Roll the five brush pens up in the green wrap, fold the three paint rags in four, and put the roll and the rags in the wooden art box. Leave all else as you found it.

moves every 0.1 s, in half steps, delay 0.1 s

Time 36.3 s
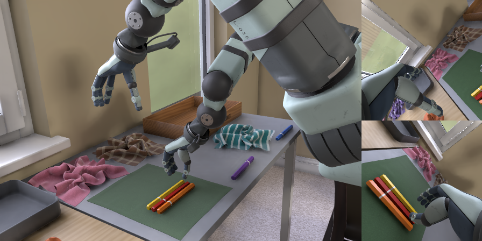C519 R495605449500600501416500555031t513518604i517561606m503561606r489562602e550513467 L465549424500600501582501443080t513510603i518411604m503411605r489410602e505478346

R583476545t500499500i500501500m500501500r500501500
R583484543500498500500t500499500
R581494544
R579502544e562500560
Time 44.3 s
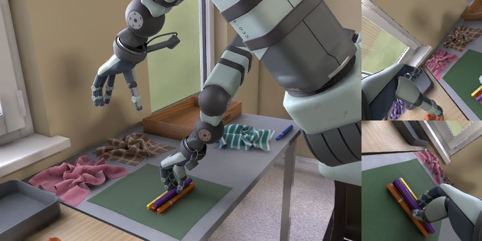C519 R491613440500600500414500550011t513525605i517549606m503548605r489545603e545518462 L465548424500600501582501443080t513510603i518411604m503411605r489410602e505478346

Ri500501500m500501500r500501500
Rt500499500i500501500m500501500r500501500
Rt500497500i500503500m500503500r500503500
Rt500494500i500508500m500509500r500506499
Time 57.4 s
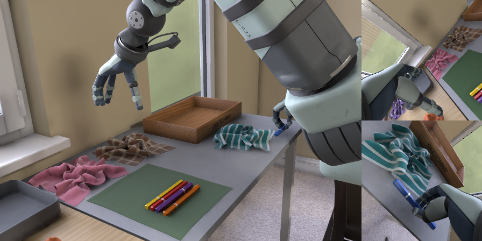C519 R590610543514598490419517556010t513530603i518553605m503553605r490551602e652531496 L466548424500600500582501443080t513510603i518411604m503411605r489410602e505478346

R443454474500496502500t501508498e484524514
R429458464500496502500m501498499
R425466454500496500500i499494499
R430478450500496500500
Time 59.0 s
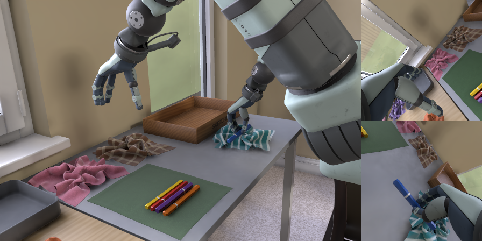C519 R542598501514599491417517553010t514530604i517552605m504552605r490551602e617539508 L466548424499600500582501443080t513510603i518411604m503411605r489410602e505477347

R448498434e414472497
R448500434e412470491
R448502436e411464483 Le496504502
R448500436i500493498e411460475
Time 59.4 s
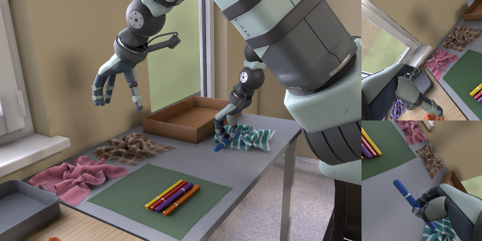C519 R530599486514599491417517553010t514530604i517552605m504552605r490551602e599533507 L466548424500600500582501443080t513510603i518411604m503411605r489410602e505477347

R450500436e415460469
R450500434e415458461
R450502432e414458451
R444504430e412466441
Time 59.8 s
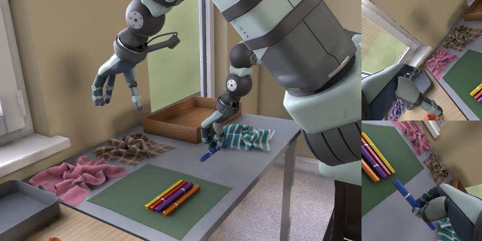C519 R519599472514599491417517553010t513530604i517552605m504552605r490551602e580523500 L466548424500600501582501443080t513510603i518411604m503411605r489410602e505478346

R442508424e414472433
R442510422e418488428
R444514426e428504432
R448516432500498502500e438514436
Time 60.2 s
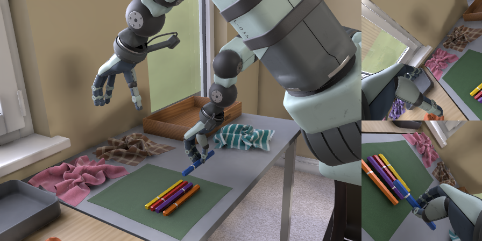C519 R505602453515598491417517553010t513530604i517552605m504552605r490551602e557518482 L465548424500600501582501443080t513510603i518411604m503411605r489410602e505478346

R456516439e450518444
R467514453e463518455
R477514467e473514465
R487514478e481516477
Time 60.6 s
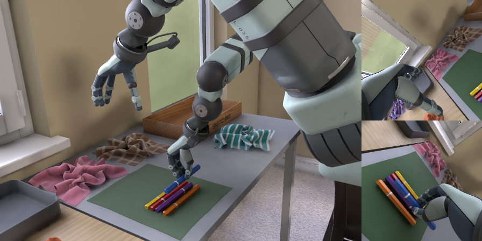C519 R497605442515599491417517552010t513530604i517552605m504552605r490551602e550520473 L465548424500600501582501443080t513510603i518411604m503411605r489410602e505478346

R494514486e488518486
R496514492
R496516494t500510497m499498500r500501500
R498512494
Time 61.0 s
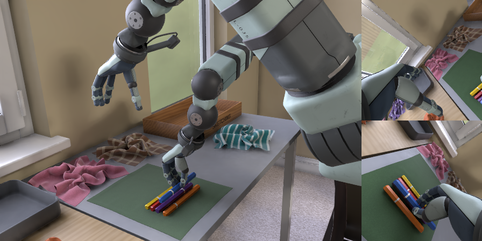C519 R494609438515599491417517552010t513530604i517552605m504552605r490551602e547523469 L465548424500600501582501443080t513510603i518411604m503411605r489410602e505478346

R500508496r500498499
hold
R502500500
Rr500500501
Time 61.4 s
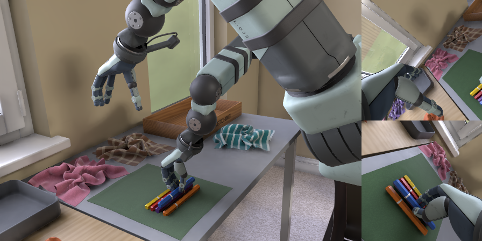C519 R493611438514599491416517552009t513530604i517552605m503552605r489550602e547525468 L465549424500600501582501443080t513510603i518411604m503411605r489410602e505478346

hold
hold
Rr500498499
R504498502
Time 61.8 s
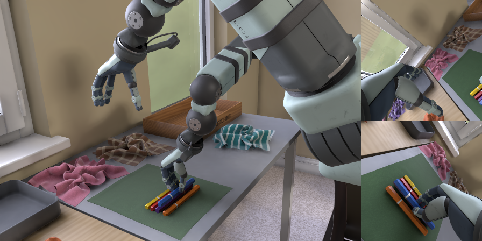C519 R493611437514599491416517552009t513530604i517552605m503553605r489551603e547525468 L465548424500600501582501443080t513510603i518411604m503411605r489410602e505478346

R506500504
R504500502
hold
hold
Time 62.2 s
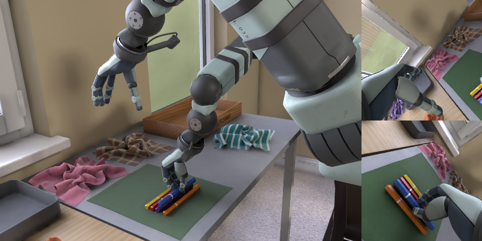C519 R494611438514599491416517552009t513530604i517552605m503552605r489550602e547525469 L465548424500600501582501443080t513510603i518411604m503411605r489410602e505478346

hold
Rt500505498i500496499m500499499r500500501
Rt500501500i500499500m500499500r500499500
Rt500499500i500501500m500501500r500501500
hold
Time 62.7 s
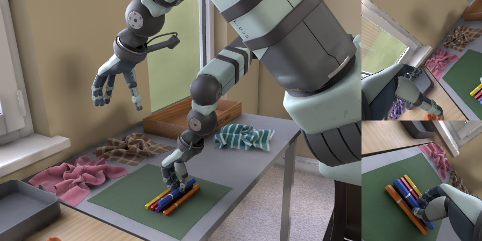C519 R494611438514599491416517552011t513529604i517553606m503553605r489550602e547525469 L465548424500600501582501443080t513510603i518411604m503411605r489410602e505478346

Rt500499500i500501500m500502500r500502500
Ri500502500m500502500r500502500
Rt500495500i500504500m500504500r500506500
Rt500494500i500503500r500506500
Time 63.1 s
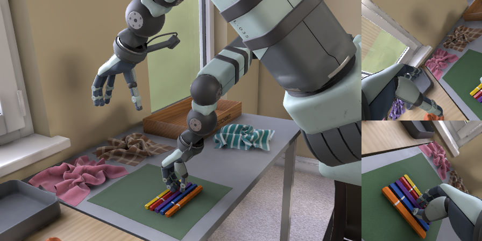C519 R494611438514599491416517552014t513528604i517555605m503555605r489552602e547525468 L465548424500600501582501443080t513510603i518411604m503411605r489410602e505478346

hold
Rt500497500m501501500
hold
hold
hold
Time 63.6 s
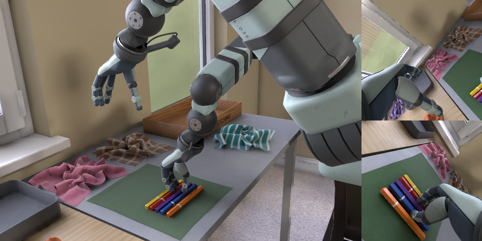C519 R494611438514599491416517552022t513523604i517557605m503558605r489557602e547525468 L465548424500600501582501443080t513510603i518411604m503411605r489410602e505478346

R506486502t500498501i500502500m500501500r500502500 L510512494t500497501i500503501m500503500r500504500
R508476504 L520528489t500494501m500502500r500506500
R512476506t500497500i500503500m500502500r500502500 L526538485t500499500i500501500m500501500r500501500
R516482510t500499500i500501500m500501500 L529546481498500500500t500498500i500503500m500503500r500502500
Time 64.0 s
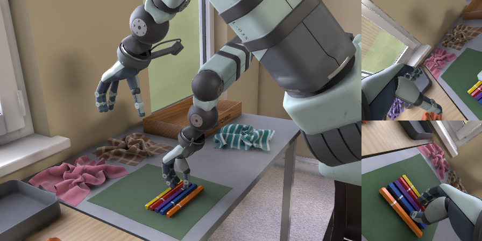C519 R494608438514599491416517552025t513521605i517559605m504558605r489559602e547523469 L468553422500600501582501443080t513506604i518413605m503412605r490414602e505478346

R526492515502502502500t500498500i500502500m500502500r500502500 L531552479t500496500i500505500m500505500r500504500
R535496519504504504500i501500500m500501500r500501500 L533558481t500493500i500506500m500505500
R541498521504504506500t500498500i500502500m500502500r500502500 L537562479t500494500i500506500m500505500r500505500
R545500521504504508500t500499500i500501500m500501500r500501500e516478516 L539564479t500494500i500506500m500505500r500505500
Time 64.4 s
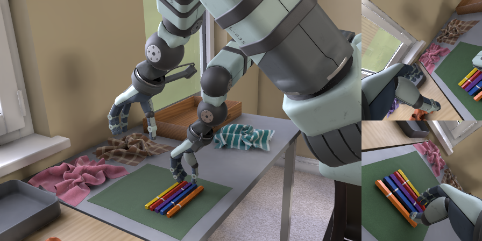C519 R500606442512599493417514554029t512519605i518560606m504560606r489561602e550520473 L474565418500600500582500443070t513502604i518419605m503417605r490418602e503480345

R549500523506504508500t500498500i500502500m500502500r500502500 L539568479t500495500i500505500m500505500r500505500
R547498521506502508500t500499500i500501500m500501500r500501500 L537570479t500495500i500505500m500505500r500505500
R543500517504502508500t500498500i500501500m500502500r500501500e510484506 L535570481t500496500i500504500m500505500r500505500
R538502511504502508500m500501500e504476494 L534570485t500495500i500505500m500505500r500505500
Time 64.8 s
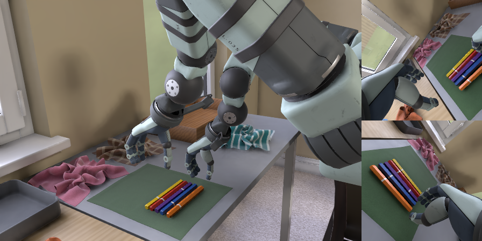C519 R509606447505600497418506556032t512517605i518562606m503562606r489562602e553517476 L482580413500600500582500443058t513496604i518426605m504423605r490424602e499483350

R534506505504500506500t500498500i500501500m500501500r500501500e500486492 L534576489t500495500i500504500m500505500r500505500
R534510503504500504500 L534580489502500502500t500495500i500505500m500505500r500505500
R530512503504500506500i500501500m500501500r500501500e492498486 L534580491t500496500i500504500m500505500r500505500
R528516503504500506500e487492478 L532574495502500502500t500495500i500505500m500505500r500505500
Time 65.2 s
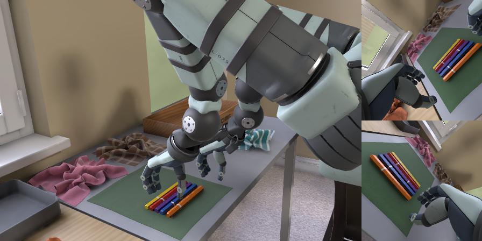C519 R517608449501600500418501557035t512516605i518563606m503563606r489563602e554513475 L489598411499600501582501443047t513490604i517431605m504429605r490430602e494491362

R522516501t500499500i500501500r500501500e487500480 L522562495i500504500m500505500r500505500
R514514500502500502500 L514550498500500502500t500498500i500501500m500501500r500503500
R506514498 L508538498t500490499i500505499m500503499
R504516500 L504528498t500499500i500501500m500502500
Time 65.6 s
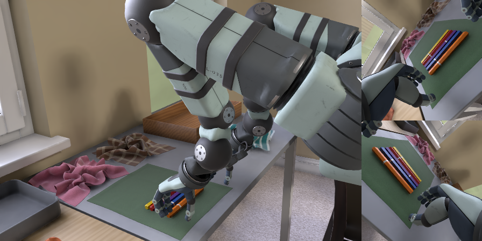C519 R520612449498600501418498557036t512515605i518564606m503564606r489564602e551513471 L493611410498600501582502443039t513486604i517435605m504434605r490435602e491502376

R502512500 L502518500t500495500i500504500m500503500e490524502
R502508498 L502510500t500504501i500498501m500501501
R502504498 L502504500
Lt500503500
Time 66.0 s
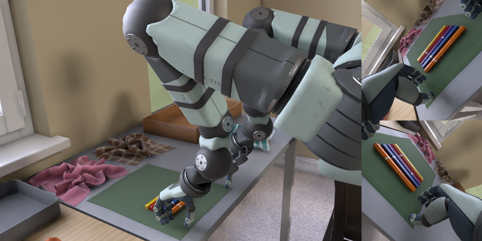C519 R520614449498600501418498557036t512515605i518564606m503564606r489564602e550516470 L493615410498600501582502443034t513483605i517437605m504436605r490435602e490507378

hold
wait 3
L504498498
hold
L504498500
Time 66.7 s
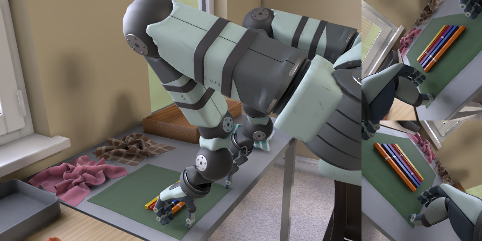C519 R520615449498600501418498557036t512515605i518564606m503564606r489564602e550516470 L493615410498600501582502443037t513485604i517436606m504436606r490435602e490507378

hold
hold
R502504500 L500502500
R502508500 L498506502
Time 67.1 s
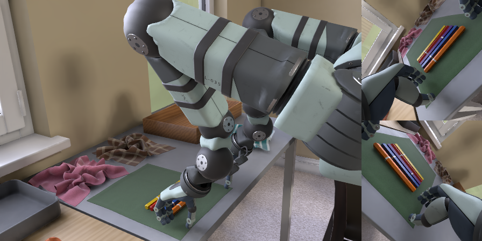C519 R520615449498600501418498557036t512515605i518564606m503564606r489564602e550516470 L493615410498600501582502443037t513485604i517436606m504436606r490435602e490508378

R502508500 L498508502
R500506500 L498506502
hold
L502500500
